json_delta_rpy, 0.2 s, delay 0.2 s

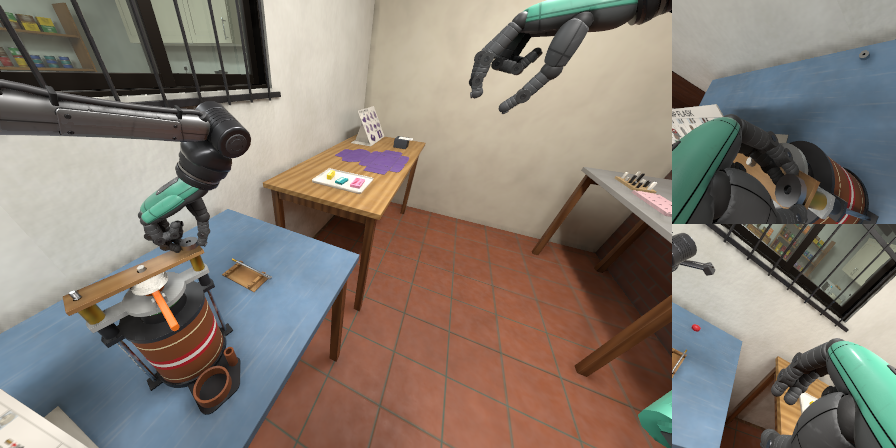R 434 -374 548, 28 20 -94, 77 54 35, 30, tips 15 24 124, 24 69 126, 6 69 125, -10 40 66, -22 39 59. L 535 116 298, 0 0 -100, -6 -100 0, 25, tips 15 -25 125, 24 -64 126, 6 -64 126, -10 -40 66, -22 -39 59. Base. Head -19 27. Camera 146 -29 568, 78 -29 -56, -32 -95 4

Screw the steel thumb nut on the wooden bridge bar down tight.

{"left": {"position": {"x": 0.3, "y": 0.4, "z": 0.3}, "rotation": {"roll": 0.0, "pitch": 0.0, "yaw": -2.5}, "grip": 0.07, "thumb": {"thumb_x": 0.2, "thumb_y": -3.3, "thumb_z": -0.1}, "index": {"index_x": -0.1, "index_y": 2.8, "index_z": -0.1}, "middle": {"middle_x": -0.9, "middle_y": 2.9, "middle_z": -0.7}, "ring": {"ring_x": 0.0, "ring_y": 0.0, "ring_z": -1.2}, "little": {"little_x": 0.6, "little_y": 0.0, "little_z": -1.2}}}
